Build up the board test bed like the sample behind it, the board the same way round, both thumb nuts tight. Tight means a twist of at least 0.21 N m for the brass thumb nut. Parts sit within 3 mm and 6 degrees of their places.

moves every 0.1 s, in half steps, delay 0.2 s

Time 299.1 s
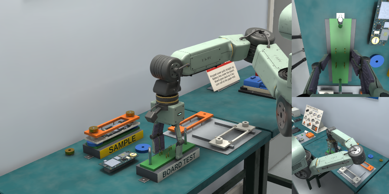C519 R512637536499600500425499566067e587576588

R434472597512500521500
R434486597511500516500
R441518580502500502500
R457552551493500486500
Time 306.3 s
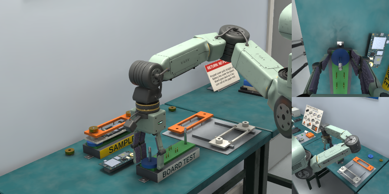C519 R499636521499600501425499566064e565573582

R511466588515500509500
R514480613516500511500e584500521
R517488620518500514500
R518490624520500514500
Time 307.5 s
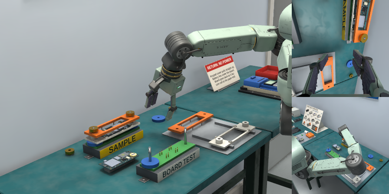C519 R509626589473590536431457557070e613575586

R513498619513502509500
R502520602491500492500
R490546582466500475500
R479562555452500466500
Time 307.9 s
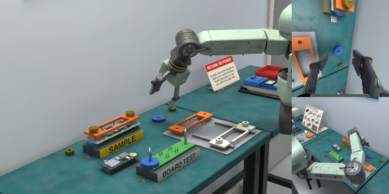C519 R512626614471587540432452556070e619580586

R476562536450500464500
R480548520459500469500
R483536513468500475500
R491520506484500487500
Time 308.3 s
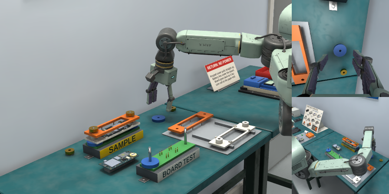C519 R507639623496600505425494566070e597585590

hold
R500500500500500500500
hold
hold
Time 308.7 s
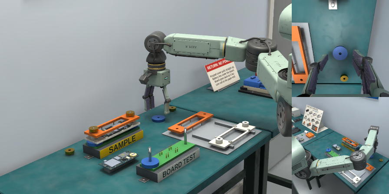C519 R506641624500600500425500566070e590586590

R500514500
R502526500
R502534500
R500530500
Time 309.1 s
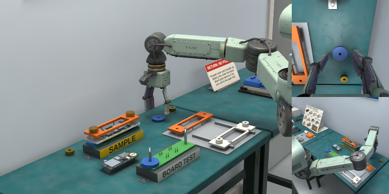C519 R507644624500600500425500566070e590588591

R500520498
R500512500
hold
hold
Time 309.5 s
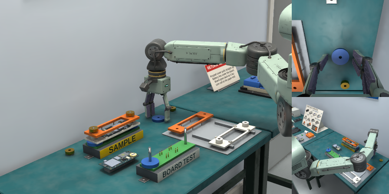C519 R507648624500600500425500566070e591590591

R500500500500500500472
hold
hold
hold
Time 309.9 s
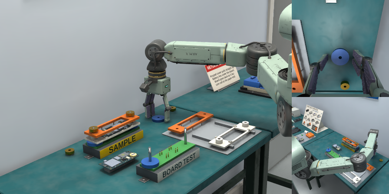C519 R507648624500600500425500566064e591590591

hold
hold
hold
R500500500500500500493
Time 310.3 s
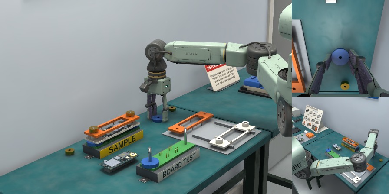C519 R507648624500600500425500566048e591590591

hold
hold
R500500500500500500504
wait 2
R501478494
R504456482
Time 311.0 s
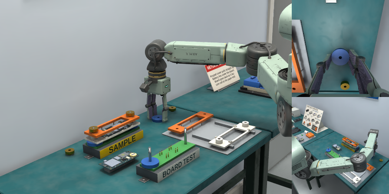C519 R507648624500600500425500566048e591590591

R514450448
R523460413e545480497
R529464394
R530466390
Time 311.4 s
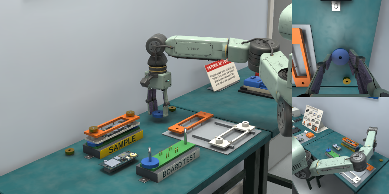C519 R509640614500600501425499566048e597585590

R530466390
R531464386
R531464388
R531464388
